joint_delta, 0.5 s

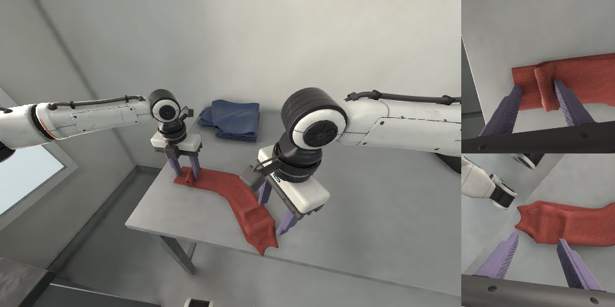R joints 96 29 -86 122 98 -93 -26, 333 -75 82, 0 0 -100, 88 48 0, 69. L joints 92 42 -95 99 89 -84 52, 486 193 19, 5 -1 -100, -8 -100 0, 58. Torso joints 266. Base. Head 6 43. Camera 152 8 440, 73 7 -68, 10 -100 0

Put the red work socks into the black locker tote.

R500500500499500500499500 L486508508485517513476500 E501500
